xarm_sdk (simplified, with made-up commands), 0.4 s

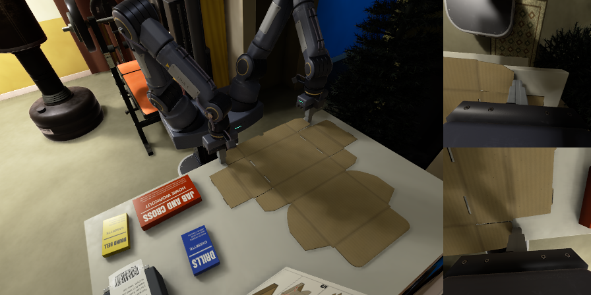R 381 -116 12, 0 -3 -100, 4 -100 3, 0. L 362 290 18, 0 3 -100, -5 100 3, 0. Base. Camera 905 -318 611, -67 26 -69, 44 89 -9
right.set_servo_cartesian([381.5, -116.1, 12.3, 178.1, -0.1, 2.4])
right.set_gripper_position(0)
left.set_servo_cartesian([362.0, 289.7, 18.2, 178.1, 0.1, -177.1])
left.set_gripper_position(0)
base.move(0.0, 0.0, 0.0)

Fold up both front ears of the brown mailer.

right.set_servo_cartesian([381.6, -112.6, 11.7, 178.6, -0.1, 2.5])
left.set_servo_cartesian([364.2, 252.8, 66.6, 185.9, 0.0, -177.5])
left.set_gripper_position(1)
base.move(0.0, 0.2, 0.0)
